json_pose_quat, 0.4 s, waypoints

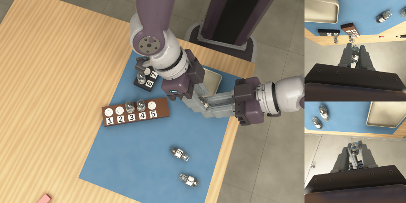R 487 -124 140, 18 58 -79, -98 1 -22, 35. L 492 -99 114, 20 -81 -55, 96 6 26, 21. Camera 690 -184 756, -27 -7 -96, -24 97 -1
{"right": {"position": [0.487, -0.124, 0.140], "rotation": [0.291, -0.689, 0.649, 0.142], "gripper": 0.035}, "left": {"position": [0.492, -0.099, 0.114], "rotation": [0.414, 0.644, 0.601, -0.231], "gripper": 0.021}}

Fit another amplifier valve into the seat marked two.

{"right": {"position": [0.488, -0.121, 0.136], "rotation": [0.292, -0.688, 0.649, 0.140]}, "left": {"gripper": 0.015}}
